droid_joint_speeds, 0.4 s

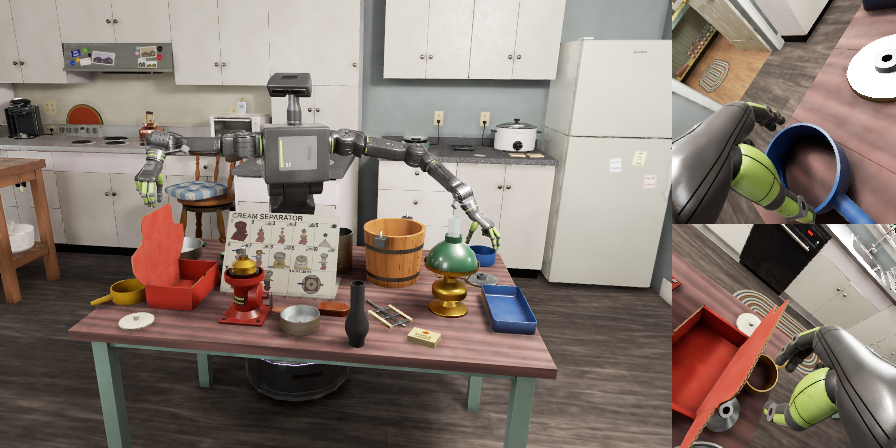R joints 87 100 -76 105 76 -67 28, 398 -552 313, 0 0 -100, 93 -36 0, 44, tips 15 17 125, 24 76 125, 6 76 125, -10 40 66, -22 38 59. L joints 57 75 -82 57 72 -32 36, 466 683 79, 0 1 -100, -77 -63 -1, 96, tips 15 12 123, 24 -106 124, 6 -106 125, -10 -40 66, -21 -39 60. Torso joints 428. Base. Camera 2152 -345 748, -93 23 -30, 24 97 1

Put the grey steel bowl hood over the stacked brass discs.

[-0.22, 0.11, -0.58, 0.07, -0.32, 0.74, 0.29, 0.54, 0.000, 0.000, 0.000, 0.000, 0.000, 0.000, 0.000, 0.000, 0.000, 0.000, 0.000, 0.000, 0.000, 0.000, 0.000, 0.04, 0.00, -0.06, 0.00, 0.02, 0.02, 0.01, 0.00, 0.000, 0.000, 0.000, 0.000, 0.000, 0.000, 0.000, 0.000, 0.000, 0.000, 0.000, 0.000, 0.000, 0.000, 0.000, 0.003, 0.000, 0.000, 0.000]
